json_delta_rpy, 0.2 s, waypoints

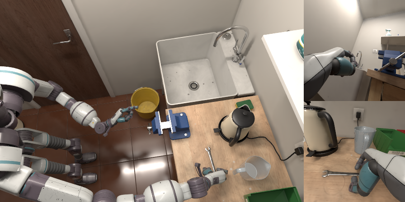R 1024 -293 902, 9 44 -89, 98 -21 -1, 15, tips 24 34 133, 26 83 135, 9 54 93. L 611 130 825, 97 -19 -18, -26 -68 -69, 0, tips 45 -96 117, 40 -136 150, 8 -50 80. Camera 729 -446 2256, 1 43 -90, 99 -14 -6

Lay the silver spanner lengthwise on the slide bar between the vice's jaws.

{"right": {"position": {"x": 0.4, "y": 0.2, "z": 0.2}, "thumb": {"thumb_x": -0.1, "thumb_y": -0.1, "thumb_z": 0.0}, "index": {"index_x": 0.0, "index_y": 0.2, "index_z": 0.1}, "middle": {"middle_x": 0.0, "middle_y": 0.0, "middle_z": 0.5}}, "left": {"position": {"x": -0.1, "y": 0.1, "z": 0.4}, "thumb": {"thumb_x": 0.3, "thumb_y": 0.0, "thumb_z": -0.2}, "index": {"index_x": -0.1, "index_y": 0.1, "index_z": 0.0}, "middle": {"middle_x": 0.0, "middle_y": 0.0, "middle_z": -0.1}}}
